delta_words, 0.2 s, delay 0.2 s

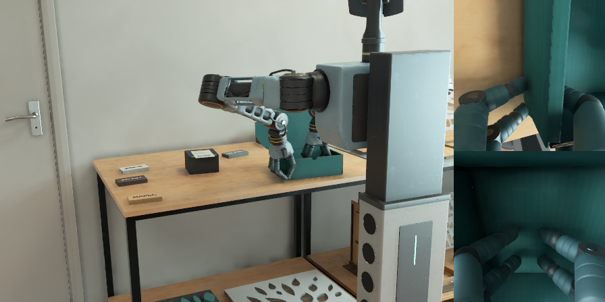R 332 514 1913, -1 100 6, -96 1 -26, 20, tips 19 -20 131, 19 17 130, -19 17 130, -19 -18 130. L 198 518 1795, 17 96 23, 94 -23 26, 3, tips 18 12 129, 19 -7 127, -19 -5 132, -19 4 132. Base. Camera 545, -1 23 97, 100 3 0

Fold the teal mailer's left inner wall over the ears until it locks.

R left 18 up 63 near 9 tipaway 1 ccw 11 tipleft 1 close 13t500508498i500491498m500491498r500509498 L right 1 down 4 near 2 tipaway 0 close 3t500487493i500522486m500537474r500464473 B500500500
